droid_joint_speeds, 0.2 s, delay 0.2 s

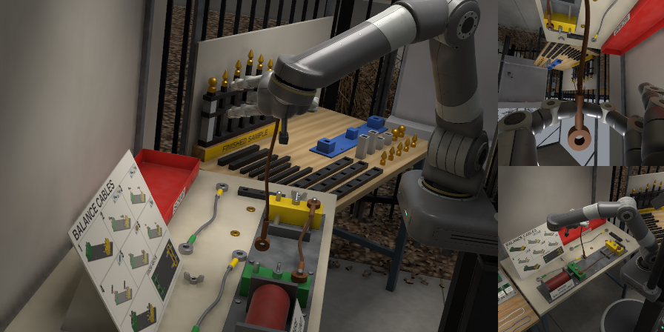R joints -54 26 -16 87 -93 134 -14, 504 148 1253, 6 -89 -46, 100 7 0, 6, tips 0 -18 157, 30 99 175, 0 12 159, -30 99 175. Torso joints 776. Camera 548 1756 1751, 0 -93 -38, -99 -5 13

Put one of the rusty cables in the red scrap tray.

[0.24, 0.03, 0.04, -0.25, 0.05, -0.47, -0.12, 1.00, 0.000, 0.000, 0.000, 0.000, 0.000, 0.000, 0.000, 0.000, 0.000, 0.000, 0.000, 0.000, 0.000]
